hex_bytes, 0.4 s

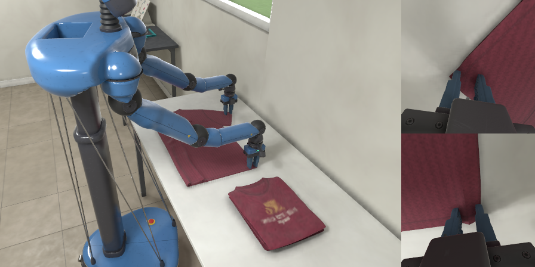R 277 1036 1243, 0 100 0, 91 0 41, 25. L 191 1036 1762, 0 100 0, -91 0 -42, 26. Base. Camera 1050, 1 56 83, 100 -2 0

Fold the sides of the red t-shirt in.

8047DA80B800800800D4B7FF83C7FF806815810D45800800800
